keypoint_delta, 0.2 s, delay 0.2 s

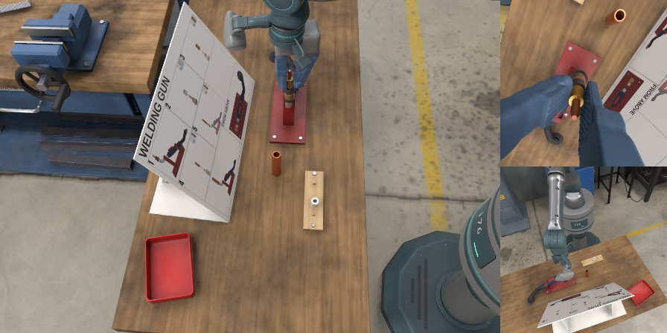R 36 719 611, 0 100 0, -100 0 -8, 14. Base. Camera 928, -5 87 49, 100 6 0

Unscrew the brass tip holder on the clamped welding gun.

R504499495481501522518500476 B500500500
